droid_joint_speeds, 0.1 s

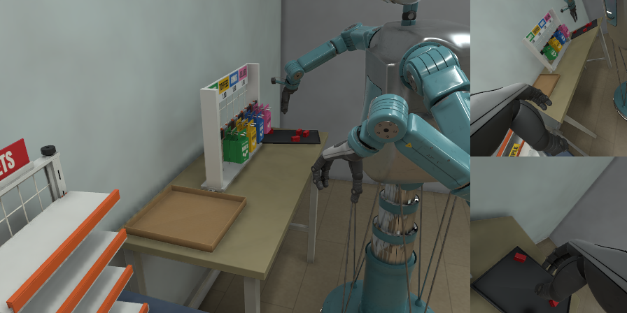R joints 79 87 -102 99 50 -69 120, 372 -595 145, 11 10 -99, 0 -100 -10, 30, tips 15 24 124, 24 69 125, 6 69 125. L joints -21 45 53 129 91 -98 -35, 273 411 273, 0 0 -100, -71 71 0, 70, tips 15 -4 125, 24 -89 126, 7 -90 126. Torso joints 375. Base. Camera 410 1203 703, 10 -91 -40, -99 -10 -4

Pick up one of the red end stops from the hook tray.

[-0.25, -0.34, -0.09, -0.90, -0.20, 1.11, -0.31, 0.69, 0.000, 0.000, 0.000, 0.000, 0.000, 0.000, 0.000, 0.000, 0.000, 0.00, 0.01, -0.01, -0.01, 0.00, 0.00, 0.00, 0.27, 0.000, 0.000, 0.000, 0.000, 0.000, 0.000, 0.000, 0.000, 0.000, 0.000, 0.000, 0.000, 0.00]
